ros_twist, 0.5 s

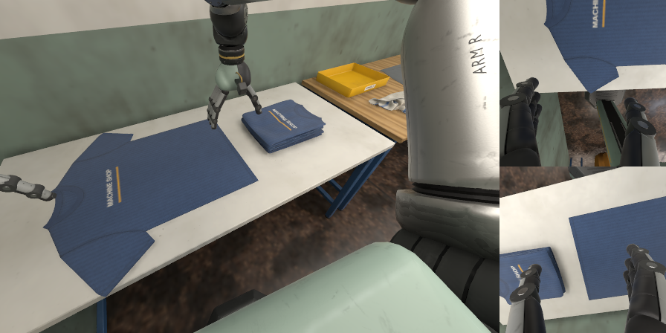R 585 -168 1067, 0 0 -100, 0 100 0, 126, tips 0 -75 145, 23 74 147, 0 74 147, -23 74 147. L 450 338 1074, 0 0 -100, 0 -100 0, 126, tips 0 76 145, 23 -74 147, 0 -74 147, -23 -74 147. Base. Head -22 48. Camera 127 -29 1368, 62 -25 -75, -37 -93 0

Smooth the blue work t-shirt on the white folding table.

right_twist: {linear: {x: 0.002, y: -0.001, z: -0.002}, angular: {x: 0.00, y: 0.00, z: 0.00}}
right_gripper: {position: 0.126}
right_thumb: {thumb_x: 0.000, thumb_y: 0.000, thumb_z: 0.000}
right_index: {index_x: 0.000, index_y: 0.000, index_z: 0.000}
right_middle: {middle_x: 0.000, middle_y: 0.000, middle_z: 0.000}
right_ring: {ring_x: 0.000, ring_y: 0.000, ring_z: 0.000}
left_twist: {linear: {x: 0.003, y: -0.001, z: -0.001}, angular: {x: 0.00, y: 0.00, z: 0.00}}
left_gripper: {position: 0.126}
left_thumb: {thumb_x: 0.000, thumb_y: 0.000, thumb_z: 0.000}
left_index: {index_x: 0.000, index_y: 0.000, index_z: 0.000}
left_middle: {middle_x: 0.000, middle_y: 0.000, middle_z: 0.000}
left_ring: {ring_x: 0.000, ring_y: 0.000, ring_z: 0.000}
cmd_vel: {linear: {x: 0.137, y: -0.003}, angular: {z: 0.101}}
head: {pan: 0.00, tilt: 0.00}
